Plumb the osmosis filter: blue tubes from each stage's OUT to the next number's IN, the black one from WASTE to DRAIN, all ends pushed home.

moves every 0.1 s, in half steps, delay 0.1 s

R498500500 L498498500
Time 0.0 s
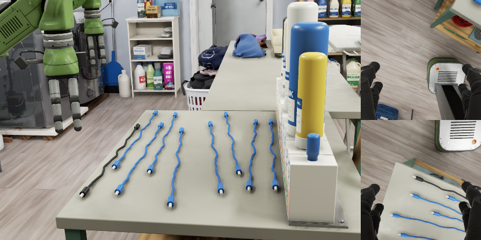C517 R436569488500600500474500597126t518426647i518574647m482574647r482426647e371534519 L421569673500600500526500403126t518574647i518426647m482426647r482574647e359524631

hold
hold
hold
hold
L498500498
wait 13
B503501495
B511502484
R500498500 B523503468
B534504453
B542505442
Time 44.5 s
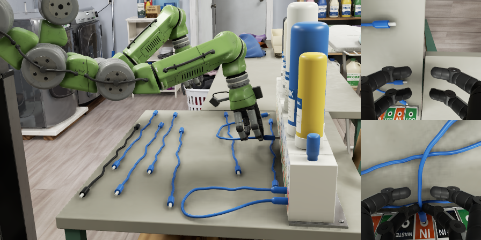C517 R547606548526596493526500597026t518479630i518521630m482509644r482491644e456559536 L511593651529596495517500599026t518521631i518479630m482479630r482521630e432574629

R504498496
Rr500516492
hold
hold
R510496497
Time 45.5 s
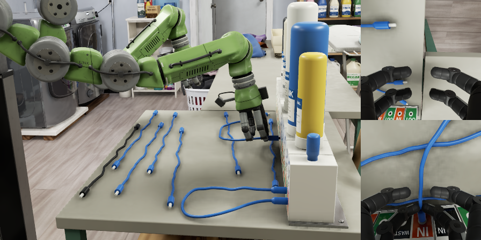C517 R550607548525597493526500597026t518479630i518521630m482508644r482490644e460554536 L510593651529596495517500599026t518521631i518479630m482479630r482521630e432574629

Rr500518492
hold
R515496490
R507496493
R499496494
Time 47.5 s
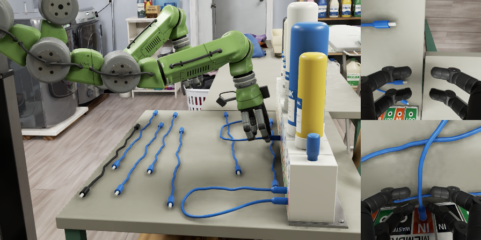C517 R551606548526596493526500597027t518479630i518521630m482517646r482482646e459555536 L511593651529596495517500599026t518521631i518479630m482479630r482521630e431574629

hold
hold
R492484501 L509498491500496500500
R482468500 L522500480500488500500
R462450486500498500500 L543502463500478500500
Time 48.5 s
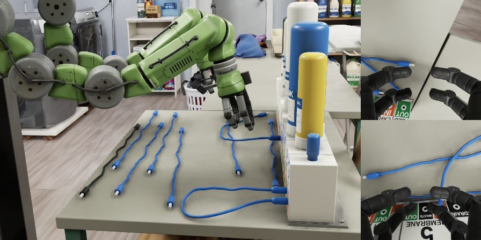C517 R536594536528596494524499597026t518479630i518521630m482516647r482484647e448564529 L530595637527596504486500599026t518521631i518479630m482479630r482521630e445571624

R423496395498498502500 L588506437500460498500
R421496393e439512454 L577504446500464498500e538482482
R421496393500498502500e439506456 L554500460500474498500e532492483
R421496393 L532498475500484498500
R421498393498498502500 L513500489
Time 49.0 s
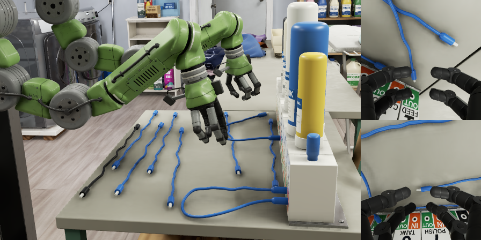C517 R516592507529596495521499598026t518479630i518521630m482516647r482484647e431571517 L552597622524596513454500589026t518521631i518479630m482479630r482521630e464562616

R421496393498498500500 L504498496
R421498395e474506481 L498500500500500500500e500492500
R423498395498498502500
R423498393
R423496393500498500500
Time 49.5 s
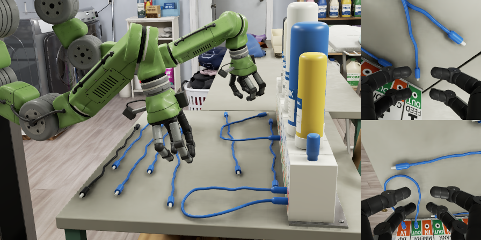C517 R495592479529596495519500598026t518479630i518521630m482516647r482484647e417574508 L554597620524596514451500587026t518521631i518479630m482479630r482521630e465560615

R426496401500498500500
R433498412
R451498437
R470498461
R486498483498498500500
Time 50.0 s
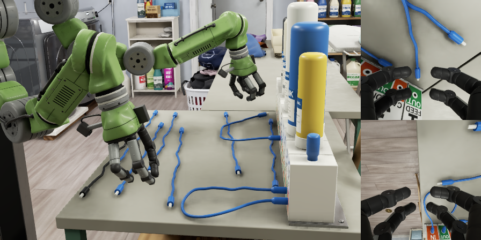C517 R477591455529595495518499598026t518479630i518521630m482516647r482484647e410573500 L554597620524596514451500587026t518521631i518479630m482479630r482521630e465560615

hold
hold
hold
hold
hold
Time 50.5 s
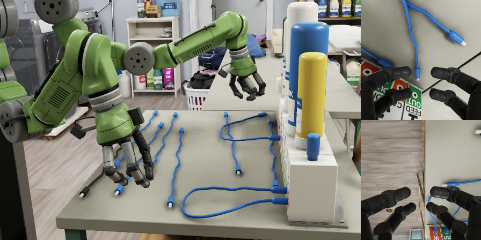C517 R476591452529595495517500599026t518479630i518521630m482516647r482484647e410572500 L554597620524596514451500587026t518521631i518479630m482479630r482521630e465560615

L498498502
R498498502
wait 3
Lm500511504r500489504
hold
Lm500512504r500488504
Lm500508504r500492504
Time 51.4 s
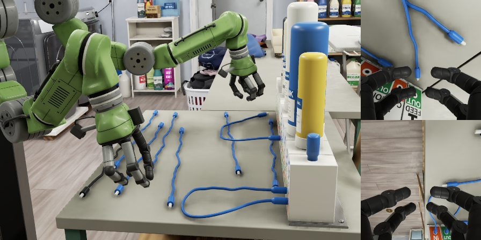C517 R476591452529595495517500599026t518479630i518521630m482516647r482484647e410572500 L554597621524596514451500587026t518521631i518479630m482487634r482513634e465560616

Lm500504505r500496505
Lm500499505r500501505
Lm500496506r500504506
Lm500494506r500506506
Lm500494505r500506505
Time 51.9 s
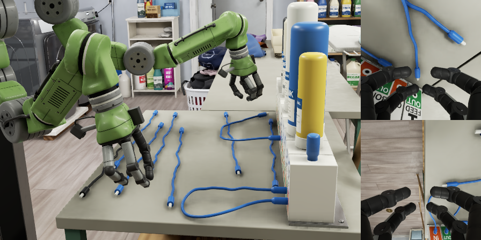C517 R476591453529595495517500599026t518479630i518521630m482516647r482484647e410572500 L554597621524596514451500587026t518521631i518479630m482489643r482511643e465560616

hold
hold
L500508498
L502522496500498500500
L503540494500494500500
L505554489500492500500
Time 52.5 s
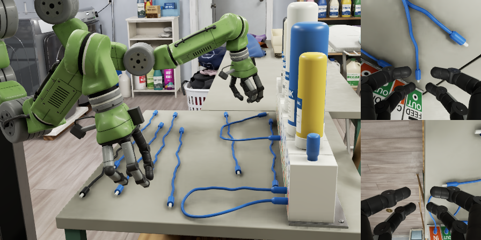C517 R476591453529595495517500599026t518479630i518521630m482516647r482484647e410572500 L554600620523596514450500587026t518521631i518479630m482484646r482516646e465561615

L503552494
L500540498
L498528500
L496520502
L498510502500500498500
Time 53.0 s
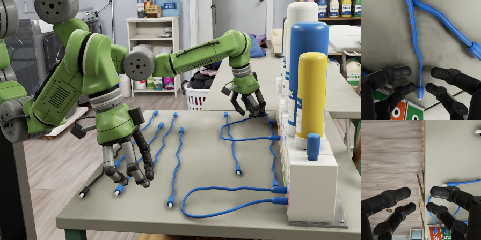C517 R476591452529595495517500599026t518479630i518521630m482516647r482484647e410572500 L555612619523596515447499585026t518521631i518479630m482484646r482516646e465564614

hold
L498500500
Lm500499501r500501501
hold
L498502500m500498502
Lr500501501
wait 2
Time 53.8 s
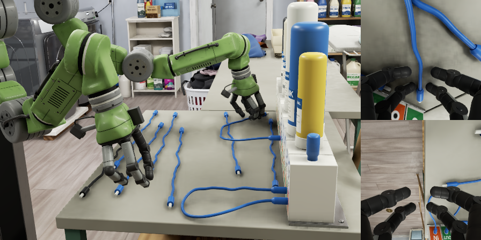C517 R476591452529595495517500599026t518479630i518521630m482516647r482484647e410572500 L555613619524596515447500585026t518521631i518479630m482485647r482516647e464565614

Lm500519490r500481492
Lm500520490r500479490
L498502502
hold
Lr500485492
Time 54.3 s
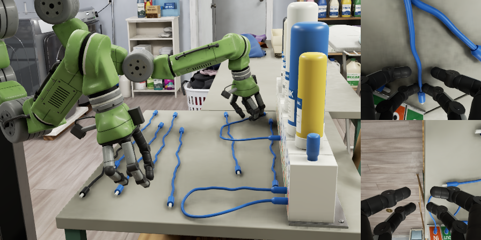C517 R476591452529595495517500599026t518479630i518521630m482516647r482484647e410572500 L555614619523596515447500585026t518521631i518479630m482491644r482509644e464565614

Lr500484492
hold
hold
hold
L498484500
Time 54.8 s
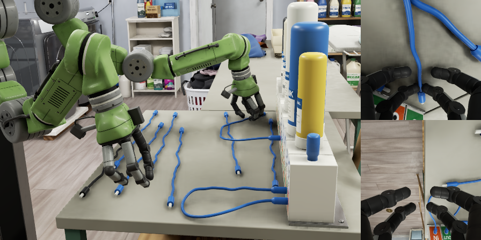C517 R476591452529595495517500599026t518479630i518521630m482516647r482484647e410572500 L555614619523596515447500585026t518521631i518479630m482491644r482509644e464565614

L498466500500502500500
Re496488504 L496436496500506500500e506492499
L491414487500512500500
L480410460500524500500
L467426431500534500500
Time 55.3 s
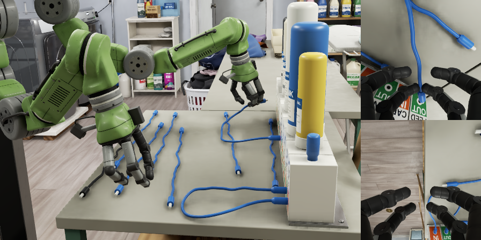C517 R476591453529595495517500599026t518479630i518521630m482516647r482484647e409571500 L554599616525596513453500588026t518521631i518479630m482491644r482509644e465563614

L456460408500542502500
L453490396500548502500
L453508392500550502500
L455514394500550502500
L464524401498546500500
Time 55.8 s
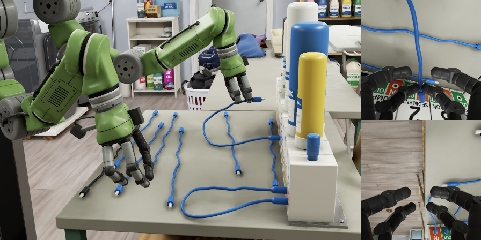C517 R476591452529595495517500599026t518479630i518521630m482516647r482484647e409571500 L543593590528596503493499600026t518521631i518479630m482491644r482509644e458564606

L477534414498542500500
L500548444498532502500
L519556472498520500500
L527544489498510500500
L526524495
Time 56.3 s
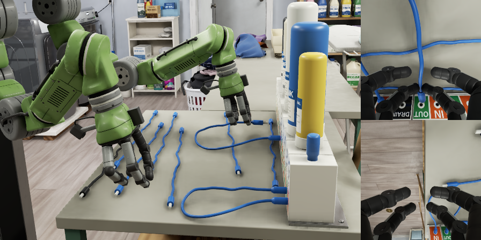C517 R476591452529595495517500599026t518479630i518521630m482516647r482484647e409571500 L542605573526596494523500597026t518521631i518479630m482491644r482509644e456569601

L514508499500500498500
L504500502
hold
L498498502
hold
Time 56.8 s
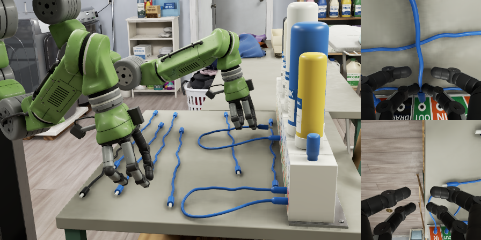C517 R476591452529595495517500599026t518479630i518521630m482516647r482484647e409571500 L545606573527596494523500597026t518521631i518479630m482491644r482509644e458568600

hold
hold
hold
hold
L502498502500502498500
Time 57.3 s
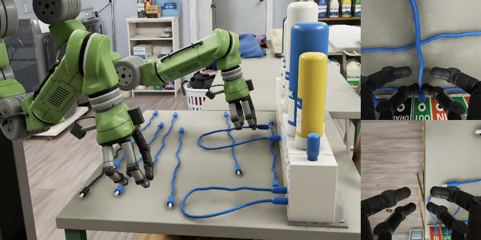C517 R476591452529595495517500599026t518479630i518521630m482516647r482484647e409571500 L545607573527596494523500597026t518521631i518479630m482491644r482509644e458568600

L506498501498504496500
L510498501497506494500
L512498501499506492500
L510500501
L508502499
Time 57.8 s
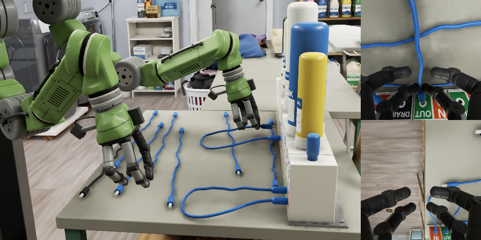C517 R476591452529595495517500599026t518479630i518521630m482516647r482484647e409571500 L548606572531595492527499596026t518521631i518479630m482491644r482509644e458569600

L508502499
L508502499
L508500501
L508498501
L508496501
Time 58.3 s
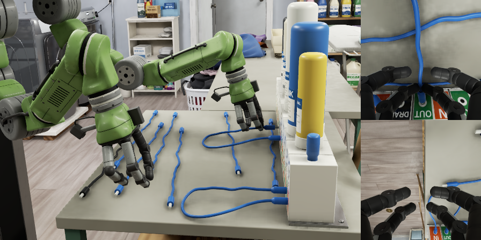C517 R476591452529595495517500599026t518479630i518521630m482516647r482484647e409571500 L551607572531595492527499596026t518521631i518479630m482491644r482509644e460568600

hold
L502498500
hold
hold
L510496499
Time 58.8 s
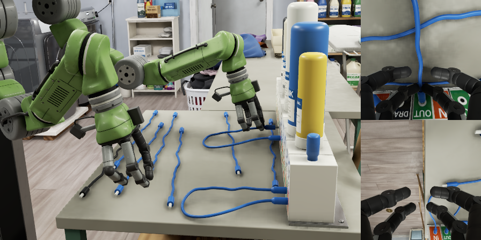C517 R476591452529595495517500599026t518479630i518521630m482516647r482484647e409571500 L551607572531595492527499596026t518521631i518479630m482491644r482509644e461567600

L520494498
L528494495r500484492
L532494495498500498500
L534492495m500515493r500484492
L536490496
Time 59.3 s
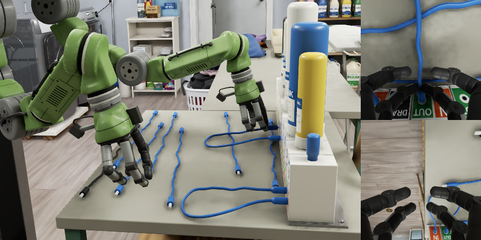C517 R475591453530595495517500599026t518479630i518521630m482516647r482484647e409571500 L554608571530595492528499596026t518521631i518479630m482490643r482508643e464565599

L530496495
hold
L516496494m500517492
L508496497
L502498498
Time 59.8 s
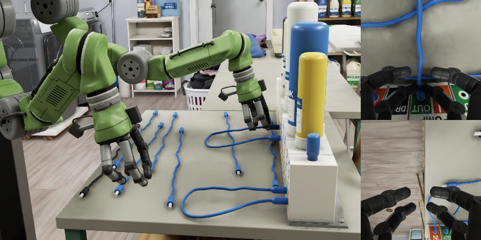C517 R475591453530595495517500599026t518479630i518521630m482516647r482484647e409571500 L556607572531595492527499596026t518521631i518479630m482489644r482508643e465564599

L496498498
L496496498
hold
hold
Lm500496499r500504499
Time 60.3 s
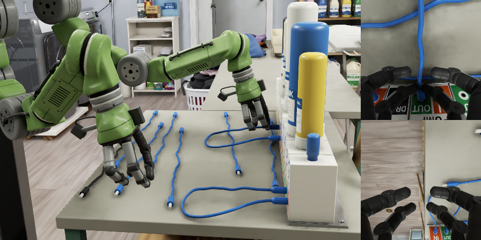C517 R476591452529595495517500599026t518479630i518521630m482516647r482484647e409571500 L555607571532595491527500596026t518521631i518479630m482489644r482508643e464565599

Lm500487499r500513499
Lm500487498r500512497
Lm500490500r500513498
Lm500500502r500502502
Lm500505504r500497505
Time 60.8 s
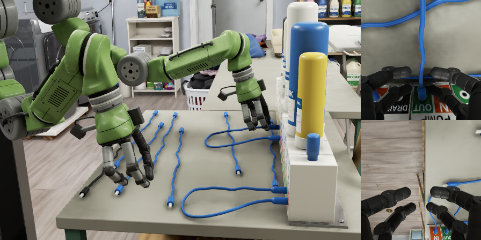C517 R476591452529595495517500599026t518479630i518521630m482516647r482484647e409571500 L555607571532594491527500596026t518521631i518479630m482477642r482522641e464565599

Lm500506503r500493504
Lm500505502r500495503
hold
hold
L492486503500496500500
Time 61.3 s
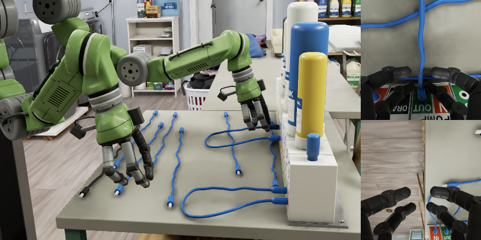C517 R476591452529595495517500599026t518479630i518521630m482516647r482484647e409571500 L555607571532594491527500596026t518521631i518479630m482483646r482516646e464565599

L484470504500488500500
L473448509500474500500
L462438518500460502500
L463454532500450502500
L470482543500444502500
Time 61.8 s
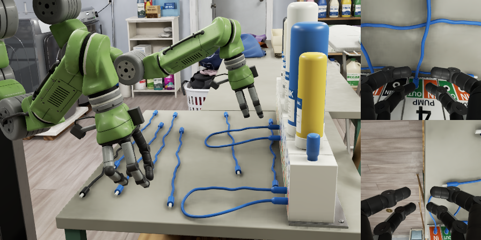C517 R476591452529595495517500599026t518479630i518521630m482516647r482484647e409571500 L549596574533595499505500600026t518521631i518479630m482484646r482516647e461564599

L475498549500440502500
L477502551498440502500
L477504551498440504500
L479502552500440504500
L481500552500440502500
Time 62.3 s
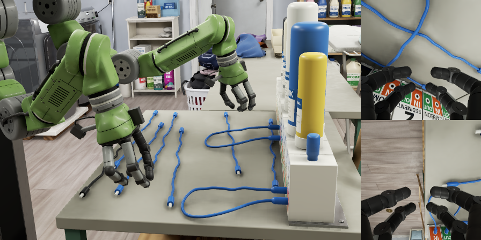C517 R476591452529595495517500599026t518479630i518521630m482516647r482484647e409571500 L542596587526595515451500587026t518521631i518479630m482484646r482516647e457563601

L481502552500440502500
L481504552498440502500
L483502554498440500500
L484502556498440500500
L484502556498442502500
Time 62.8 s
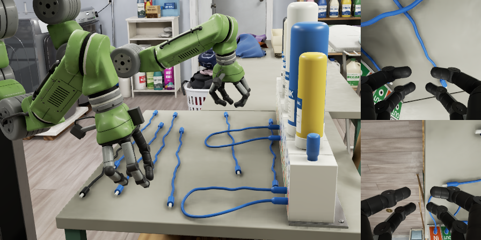C517 R476591452529595495517500599026t518479630i518521630m482516647r482484647e409571500 L538597602514596525412500547026t518521631i518479630m482484646r482516647e457559604

L485502554500446502500
L487500548500452500500
L490500535498464500500
L492500523500478500500
L495498511500490500500
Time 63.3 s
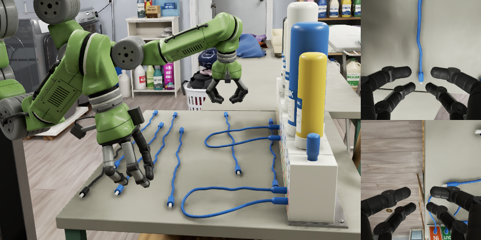C517 R476591452529595495517500599026t518479630i518521630m482516647r482484647e409571500 L534597614501596527400500506026t518521631i518479630m482484646r482516647e459554609

hold
hold
hold
L500508504
L503520506498500498500
L503538510496498498500
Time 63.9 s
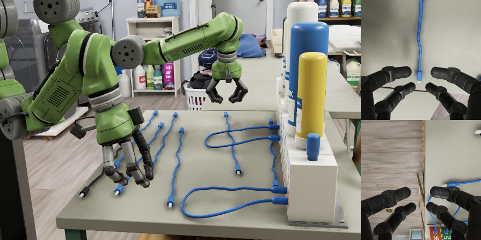C517 R476591452529595495517500599026t518479630i518521630m482516647r482484647e409571500 L534598615501596527400499504026t518521631i518479630m482484646r482516647e459554610

L501552512494500501500
L501548508
L498538502
L498526500
L498518500
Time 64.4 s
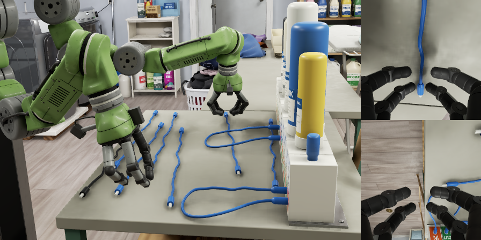C517 R476591453529595495517500599026t518479630i518521630m482516647r482484647e409571500 L535610616500597524400499504026t518521631i518479630m482484646r482516647e459559611

L498508500
hold
hold
hold
L499498506
L499498510
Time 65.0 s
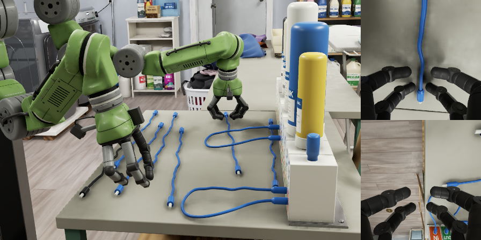C517 R476591452529595495517500599026t518479630i518521630m482516647r482484647e409571500 L535612616501597524400500504026t518521631i518479630m482484646r482516647e458561611

L499504508
L498508502
L498506500
hold
Lm500500501r500501500
hold
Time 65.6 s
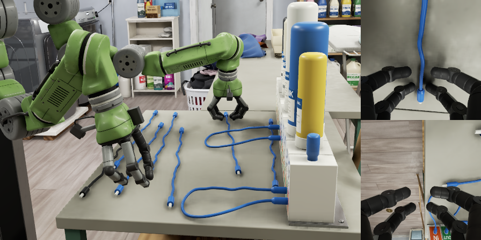C517 R476591452529595495517500599026t518479630i518521630m482516647r482484647e409571500 L535613617501597525400500504026t518521631i518479630m482484646r482516646e458561612

Lm500510499r500491499
Lm500506500r500475488
Lm500523488r500478489
L496502502m500525486r500485490
hold
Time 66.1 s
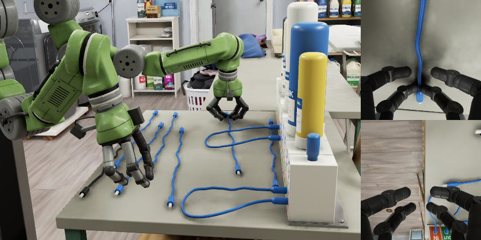C517 R476591452529595495517500599026t518479630i518521630m482516647r482484647e409571500 L535613617501597525400500504026t518521631i518479630m482489646r482505643e458561612

Lm500524487r500487492
hold
Lm500523487
hold
Lm500524486
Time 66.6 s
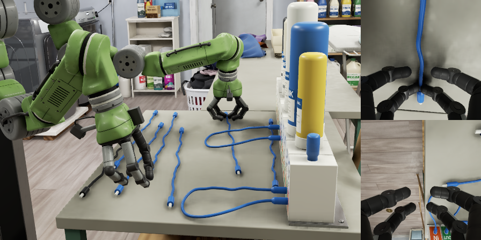C517 R476591452529595495517500599026t518479630i518521630m482516647r482484647e409571500 L535613617501597525400500504026t518521631i518479630m482491645r482507642e458561612

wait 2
L498486500e506504499
L498468500500504500500e504498500
Re502502500 L498440500500514500500e500480500
L496420500500524500500
L498436496500538500500
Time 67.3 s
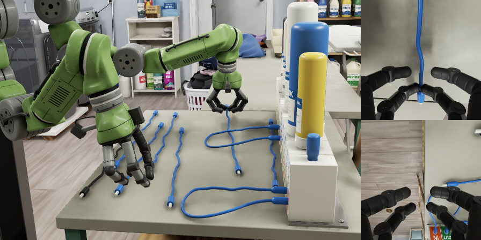C517 R476591453529595495517500599026t518479630i518521630m482516647r482484647e409571500 L535604617503597525401500511026t518521631i518479630m482492645r482508642e458560612

L501464494500550500500
L505486493502556500500
L508498495502556500500
L508504495502556500500
L506504497500556500500
